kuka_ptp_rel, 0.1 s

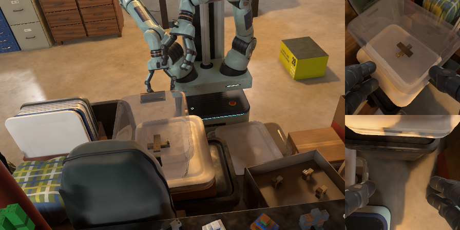R joints -39 -18 -30 136 151 -55 -43, 420 -300 607, 38 0 -93, 0 -100 0, 85, tips 0 -55 177, 15 53 178, -15 53 178. L joints -46 37 7 59 -49 75 80, 607 -215 861, 51 -35 -79, -65 -75 -8, 83, tips 0 54 176, 15 -51 178, -15 -51 178. Torso joints 23. Camera 1677 -221 1456, -77 -3 -63, 6 99 -11

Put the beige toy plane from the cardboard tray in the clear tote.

END
